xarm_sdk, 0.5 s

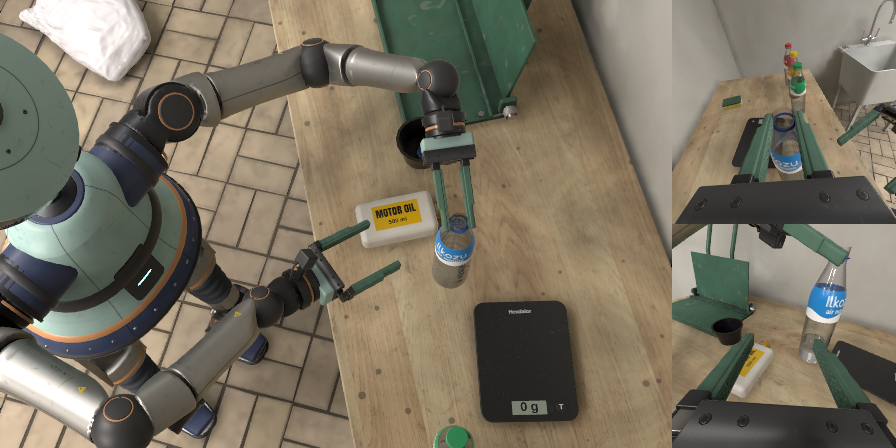R 452 260 1096, 37 89 -26, 92 -38 0, 80. L 560 332 1191, 61 -71 -36, -76 -65 -1, 27. Camera 766 -153 2407, -28 29 -92, 82 56 -7
right.set_servo_cartesian([452.2, 260.0, 1095.6, 179.7, -74.8, 67.9])
right.set_gripper_position(850)
left.set_servo_cartesian([559.8, 332.5, 1191.2, -178.8, -68.9, -50.3])
left.set_gripper_position(291)

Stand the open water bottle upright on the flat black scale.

right.set_servo_cartesian([462.5, 250.7, 1090.4, 179.9, -74.7, 67.9])
left.set_servo_cartesian([684.5, 309.5, 1168.2, -180.2, -69.4, -39.4])
left.set_gripper_position(238)
